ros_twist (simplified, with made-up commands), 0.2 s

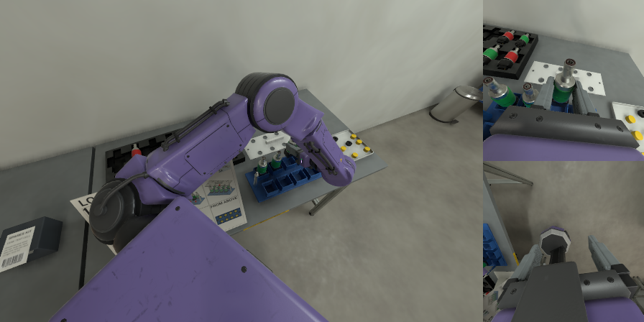R 459 -421 331, 0 0 -100, -33 -95 0, 94. L 567 141 151, 42 80 -44, 88 -47 -1, 37. Base. Head 38 56. Camera 106 41 668, 44 35 -83, 61 -79 0

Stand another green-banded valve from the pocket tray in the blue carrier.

right_twist: {linear: {x: 0.000, y: 0.000, z: 0.000}, angular: {x: 0.00, y: 0.00, z: 0.00}}
right_gripper: {position: 0.094}
left_twist: {linear: {x: -0.006, y: -0.016, z: -0.044}, angular: {x: 0.05, y: -0.05, z: -0.03}}
left_gripper: {position: 0.000}
cmd_vel: {linear: {x: 0.000, y: 0.000}, angular: {z: 0.00}}
head: {pan: 0.00, tilt: 0.00}
